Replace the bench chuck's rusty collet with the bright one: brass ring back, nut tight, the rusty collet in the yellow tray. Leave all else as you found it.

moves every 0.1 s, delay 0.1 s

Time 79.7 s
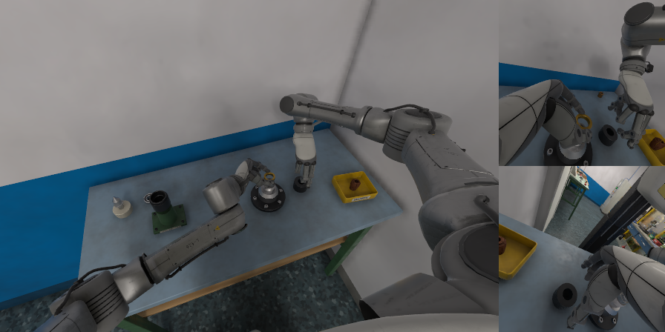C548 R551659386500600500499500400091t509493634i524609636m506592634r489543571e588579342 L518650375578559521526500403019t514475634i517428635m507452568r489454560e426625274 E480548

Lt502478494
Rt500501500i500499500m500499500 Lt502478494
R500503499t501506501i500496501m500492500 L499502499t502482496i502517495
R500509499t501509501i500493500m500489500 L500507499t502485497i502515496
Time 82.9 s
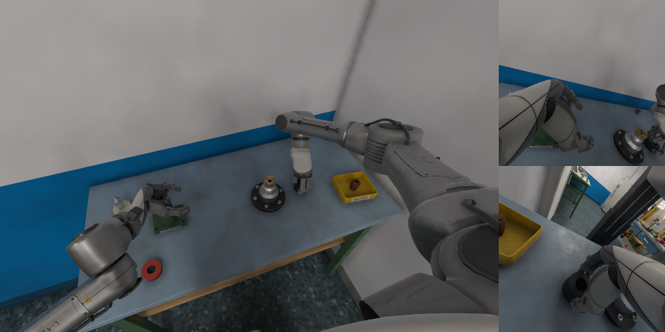C548 R551675387500600500499500400046t514520634i526582635m507581635r489545562e580587342 L453633341570559540549500413037t513486634i517413635m507453580r489457571e377620229 E480548

Rt503531492r500502499
Rt503531492
Rt503531492
Rt503531492
Rt503531492
R501498499t503531492
Rt503531492
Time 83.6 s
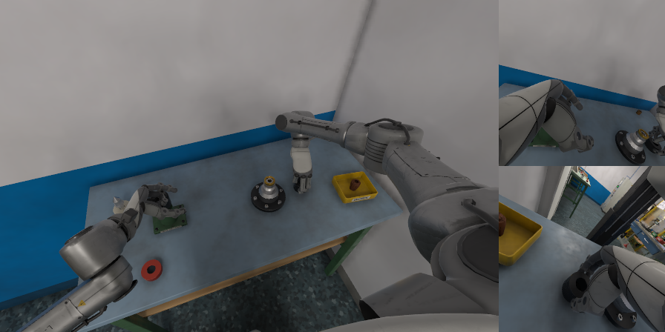C548 R551675387500600500499500400046t514520634i526582635m507581635r489547560e580587342 L452632340570559540550500413037t513486634i517413635m507453580r489457571e376619228 E480548

Rt503531492
Rt503531492
Rt503531492
R500496499t503531492
R500487499t503531492
R500476498t503531492
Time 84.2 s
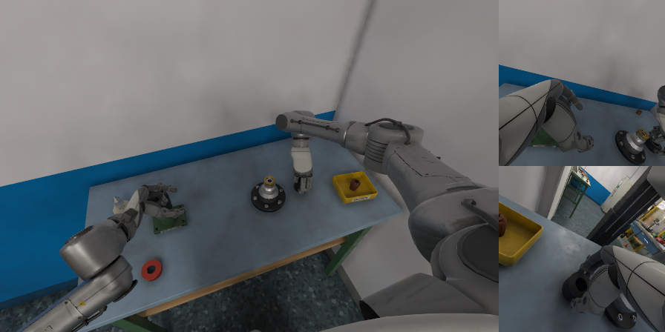C548 R551674387500600500499500400046t514520634i526582635m507581635r489547560e580587342 L452632340570559540550500413037t513486634i517413635m507453580r489457571e376619228 E480548

R499466498t503531492
R497459497t503531492
R493452496t503531492e512476505
R486450494t503531492e509475505
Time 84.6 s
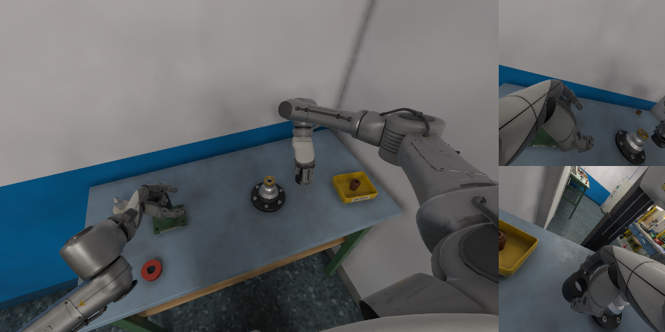C548 R551660387500600501500501400046t513520634i526582635m507581635r489547560e586581342 L452632340570559540550500413037t513486634i517413635m507453580r489457571e376619228 E480548

R475455490t503531492m499485496e501481506
R463464485t503531492e493488506
R453478482t503531492e482498508
R449489480499500501500t503531492e477503508
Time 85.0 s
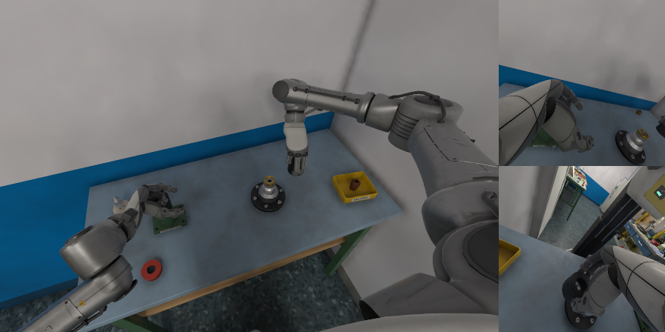C548 R539644383501600501500501400046t514520634i526582635m506581635r489547560e589572344 L452632340570559540550500413037t513486634i517413635m507453580r489457571e376619228 E480548

R452496481t503531492e476505507
R461499485t503531492
R476506490t503531492
R489510494t503531492
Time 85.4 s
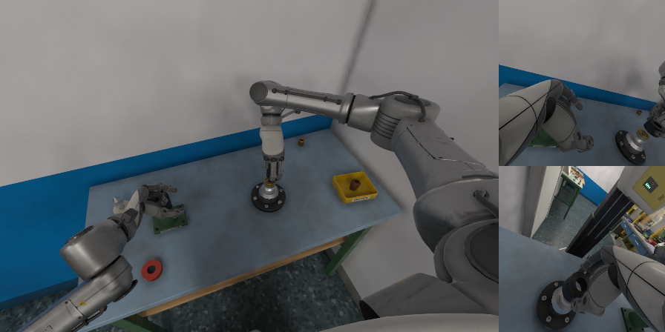C548 R520644376500600500500500400046t513520634i526582635m506581635r489547560e580574347 L452632340570559540550500413037t513486634i517413635m507453580r489457571e377619228 E480548

Rt503531492
Rt503531492
R501498499t503531492
Rt503531492
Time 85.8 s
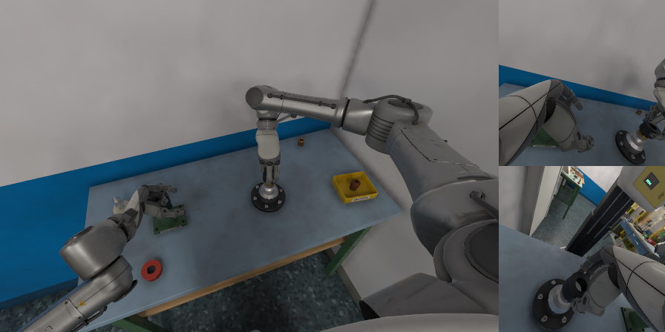C548 R519646375500600500500500400046t513520634i526582635m506581635r489547560e579576347 L452632340570559540550500413037t513486634i517413635m507453580r489457571e377619228 E480548

Rt503531492
Rt503531492
R501499499t503531492
Rt503531492
Rt503531492
Rt503531492
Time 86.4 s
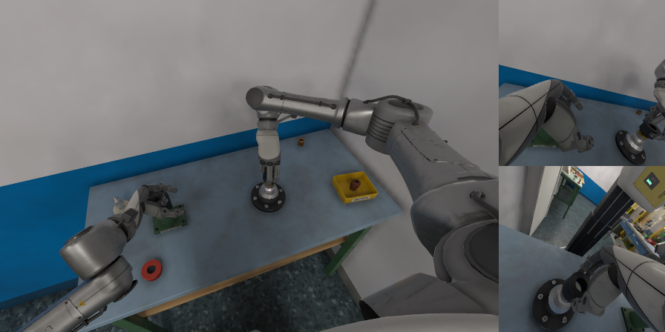C548 R519646376500600500500500400046t513520634i526582635m506581635r489547560e579576346 L452632340570559540550500413037t513486634i517413635m507453580r489457571e377619228 E480548

Rt503531492
Rt503531492
R500502499t503531492
R499507499t503531492
R499511499t503531492
R499512499t503531492
R500511499t503531492
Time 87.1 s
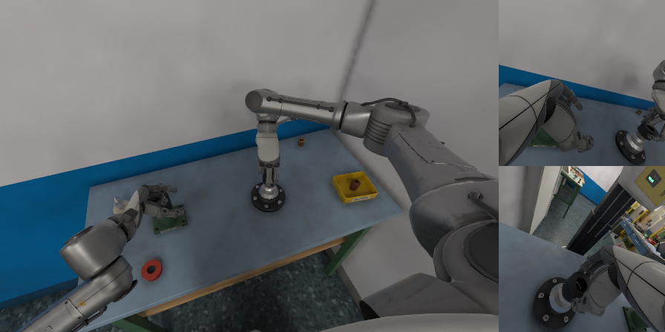C548 R519650376500600500500500400046t513520634i526582635m506581635r489547560e578578346 L452632340570559540550500413037t513486634i517413635m507453580r489457571e377619228 E480548

R500508499t503531492
R500506499t503531492
R500505498t503531492
R501503498500505500500t503531492
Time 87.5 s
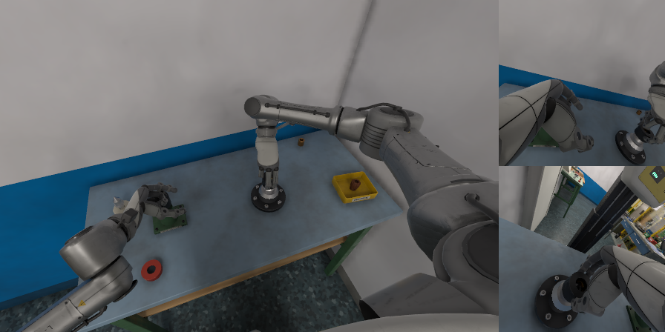C548 R519654376500600500500500400046t514520634i526582635m506581635r489547560e577580346 L452632340570559540550500413037t513486634i517413635m507453580r489457571e377619228 E480548

R501501499501512500500t503531492
R501500500501523500500t502530492
R502500500500534500500t502530492e522501493
R502500500500544500500t502530492
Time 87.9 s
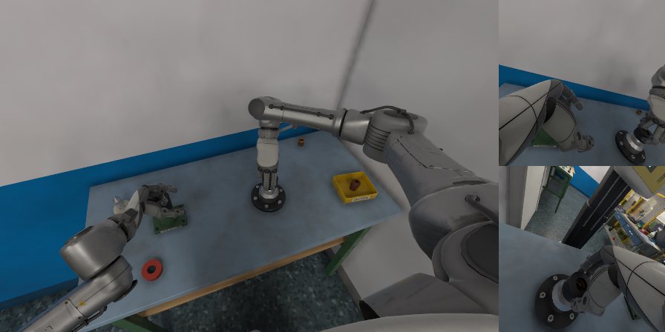C548 R519655376500600501483501402045t514520634i526582635m506581635r489547560e580581345 L452632340570559540550500413037t513486634i517413635m507453580r489457571e377619228 E480548

R502500499500550500500t502530492
R502500499500553501500t502529492
R502500499500554501500t502530492e546499476 L500499499
R503500499501555501500t502529492
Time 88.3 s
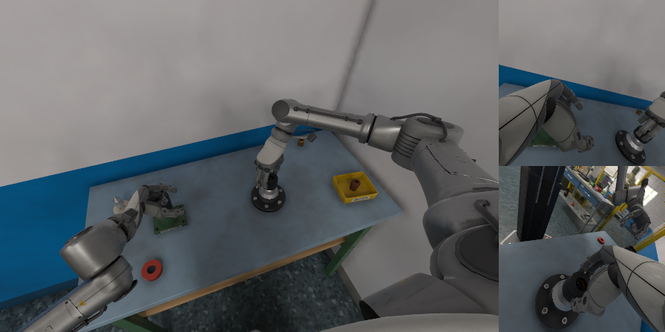C548 R519655376501600500425501434045t514520634i526582635m506581635r489547560e596582338 L452633340570559540550500413037t513486634i517413635m507453580r489457571e377619228 E480548

R503501499501555501500t502529492
R502501498501554501500t502529493e532513469
R501500497501552501500t502529493e523531465
R501500497501552501500t502529493
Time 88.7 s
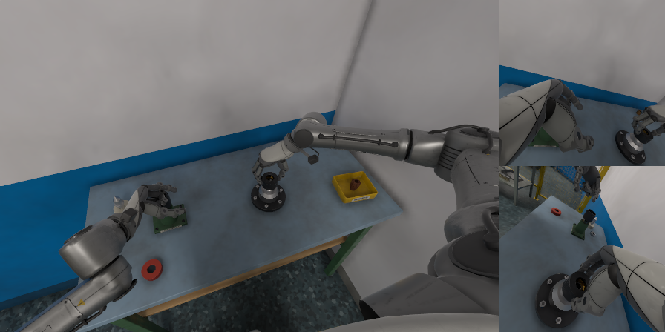C548 R520655377502600500400502506045t514520634i526582635m506581635r489547560e612582327 L452632341570559540550500413037t513486634i517413635m507453580r489457571e376619229 E480548

R500500497501553501500t502528493i498485497
R500500497501554501500t502528493m500486496
R500500497502555500500t502528493
R499500497501553500500t502528493
